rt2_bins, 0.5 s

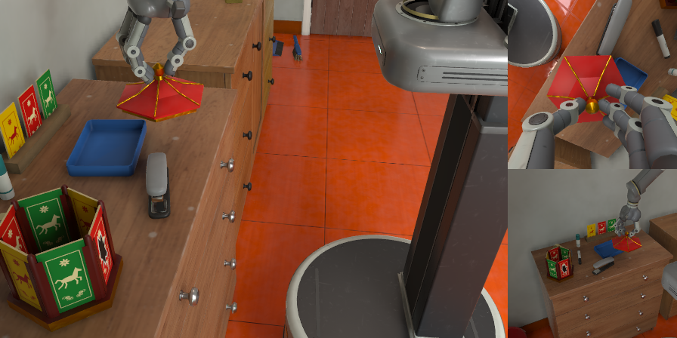R 581 48 186, 10 6 -99, 85 51 11, 19, tips 0 -23 176, 30 30 178, 0 19 181, -30 31 178. Base. Camera 322 956 610, 6 -81 -59, -100 -8 1

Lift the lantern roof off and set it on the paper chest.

0 114 41 97 128 128 128 248 128 128 128 128 128 128 128 128 128 128 128 128 128 128 128
